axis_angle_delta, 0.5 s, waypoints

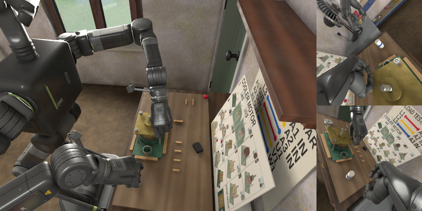R 395 -275 163, -1 0 -100, 82 58 -1, 9, tips 17 30 106, 18 65 108, 6 43 74, -10 40 66, -21 39 59. L 460 -44 105, 12 2 -99, -14 99 0, 3, tips 18 -34 106, 19 -58 108, 6 -45 63, -10 -43 56, -22 -42 51. Base. Camera 546 -529 744, -13 70 -70, 99 15 -3

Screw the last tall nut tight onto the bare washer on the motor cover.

right position: 0.0 0.0 0.0; rotation: -0.81 -0.52 0.28 0.1; gripper: 0.9; thumb: 0.0 0.0 0.0; index: 0.1 0.1 0.0; middle: 0.0 0.0 0.0; ring: 0.0 0.0 0.0; little: 0.0 0.0 0.0
left position: -0.3 -0.2 -0.1; rotation: 0.00 0.01 -1.00 52.9; gripper: 0.0; thumb: 0.1 -0.6 -0.3; index: 0.1 0.8 -0.5; middle: 0.0 0.1 0.0; ring: 0.0 0.0 0.0; little: 0.0 0.0 0.0
base: 0.0 0.0 0.0
